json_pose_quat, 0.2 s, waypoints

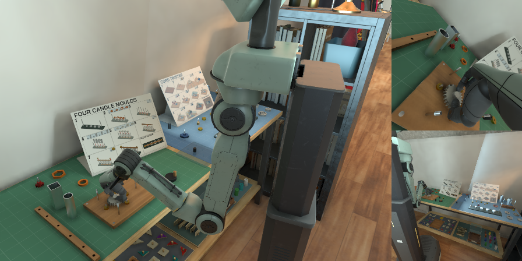R 514 5 36, -7 -16 -98, 96 -28 -2, 12, tips 22 33 129, 24 75 131, 8 53 79, -13 50 71. Base. Camera -70 723 821, 30 -83 -47, -93 -35 3
{"arm": {"position": [0.514, 0.005, 0.036], "rotation": [0.042, 0.796, 0.599, -0.076], "gripper": 0.012, "thumb": [0.022, 0.033, 0.129], "index": [0.024, 0.075, 0.131], "middle": [0.008, 0.053, 0.079], "ring": [-0.013, 0.050, 0.071]}, "base": [0.000, 0.000, 0.000]}

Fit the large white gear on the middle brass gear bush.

{"arm": {"position": [0.515, 0.005, 0.036], "gripper": 0.017, "thumb": [0.022, 0.031, 0.129], "index": [0.023, 0.082, 0.130], "middle": [0.008, 0.052, 0.085], "ring": [-0.013, 0.050, 0.076]}, "base": [0.000, 0.000, -0.001]}
